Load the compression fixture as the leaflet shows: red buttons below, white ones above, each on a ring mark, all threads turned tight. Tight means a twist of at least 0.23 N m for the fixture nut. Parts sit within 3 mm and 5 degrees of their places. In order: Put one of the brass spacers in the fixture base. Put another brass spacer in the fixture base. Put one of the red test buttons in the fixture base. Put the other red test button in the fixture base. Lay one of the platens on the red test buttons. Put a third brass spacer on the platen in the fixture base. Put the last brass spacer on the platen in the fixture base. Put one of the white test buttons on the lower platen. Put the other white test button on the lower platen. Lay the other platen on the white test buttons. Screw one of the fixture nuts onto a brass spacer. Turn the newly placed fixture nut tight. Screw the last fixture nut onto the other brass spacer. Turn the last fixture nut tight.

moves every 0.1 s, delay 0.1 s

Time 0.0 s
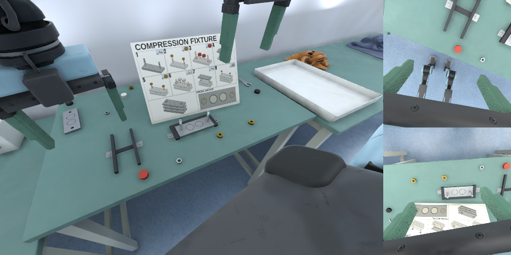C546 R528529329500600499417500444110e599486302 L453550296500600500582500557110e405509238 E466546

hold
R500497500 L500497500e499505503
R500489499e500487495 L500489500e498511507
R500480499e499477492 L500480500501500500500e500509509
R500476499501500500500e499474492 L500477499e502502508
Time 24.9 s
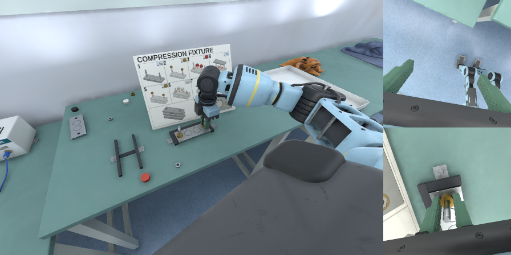C546 R515615361500600500542500409022e586563332 L393579223500600500582500557110e380540149 E466546

R500502500
hold
hold
R500500500500500500522
hold
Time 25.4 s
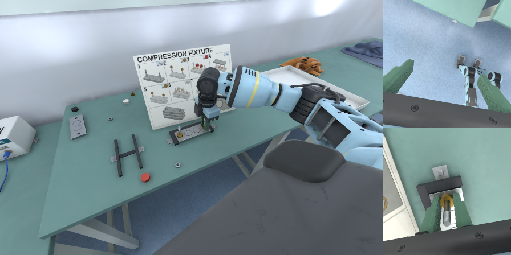C546 R515616361500600500542500409022e586563332 L393579223500600500582500557110e380540149 E466546

hold
hold
R500494500
R500483500
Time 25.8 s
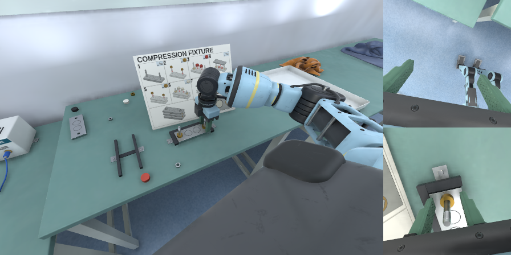C546 R515615361500600500542500409044e586563332 L393579223500600500582500557110e380540149 E466546

R499470499
R497458497500499500500e496483505
R489462489500498500500
R477478476500496500500
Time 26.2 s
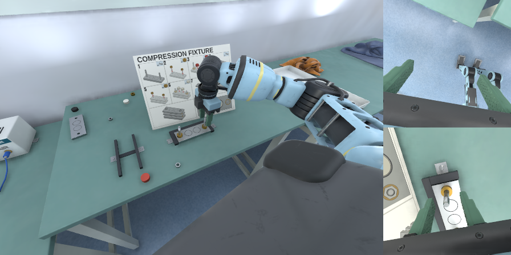C546 R514601360499600500543501410044e585557334 L393579223500600500582500557110e380540149 E466546

R468493466499494499500
R465498463499493499500
R464500462500494500500
R465502462500494500500e470498505
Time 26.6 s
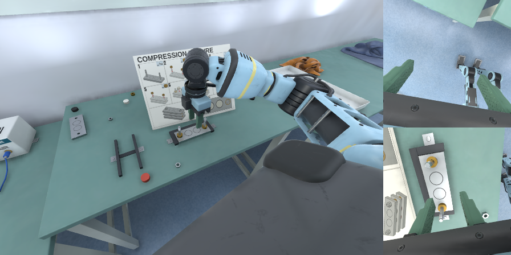C546 R500598345500600500551500414044e573559336 L393579223500600500582500557110e380540149 E466546

R465504462500493500500e469493505
R465505463500493500500e466497503
R465507463500494500500
R465509464500494501500
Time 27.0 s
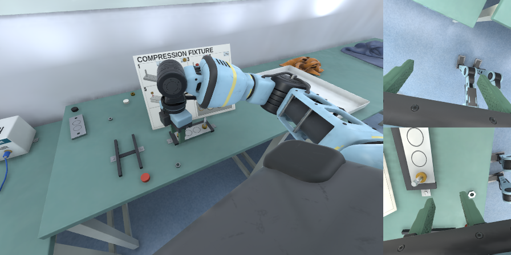C546 R487599331500600500558500419044e562558337 L393579223500600500582500557110e380540149 E466546

R465511464500494501500
R465511463500494500500
R468513465499494500500
R471516469499494500500
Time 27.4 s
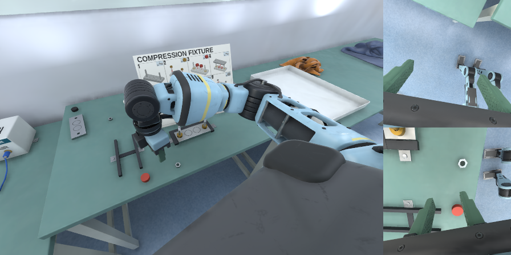C546 R470604312500600500566500425044e540562334 L393579223500600500582500557110e380540149 E466546

R478518477500495500500
R488518487
R496513496500499501500
R499506499
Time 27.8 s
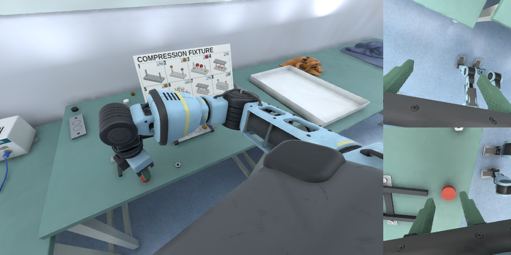C546 R462611304501600500570499429044e533566331 L393579223500600500582500557110e381540149 E466546

R500501500
hold
hold
R501508500
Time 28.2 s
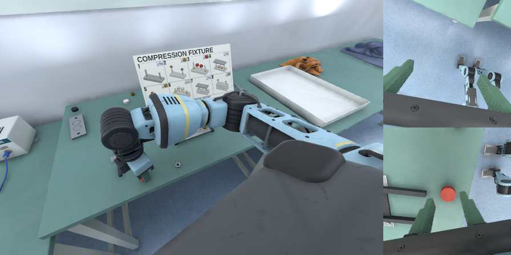C546 R462612304500600500570500429044e533567331 L393579223500600500582500557110e380540149 E466546

R501515500
R501517500e502504499
R500514500
R500507500
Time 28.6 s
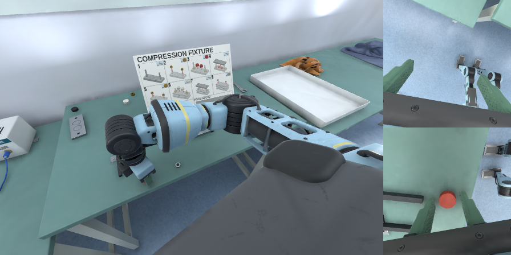C546 R462619304500600500570500429044e534569330 L393579223500600500582500557110e380540149 E466546

hold
R500500500
hold
R500500500500500500460
R500500500500500500460
R500500500500500500462
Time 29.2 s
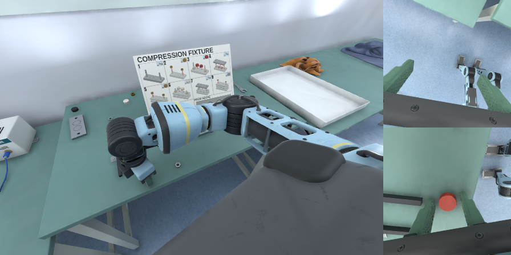C546 R462619304500600500570500429031e534569330 L393579223500600500582500557110e380540149 E466546

hold
R500498500
R500489500
R501478501
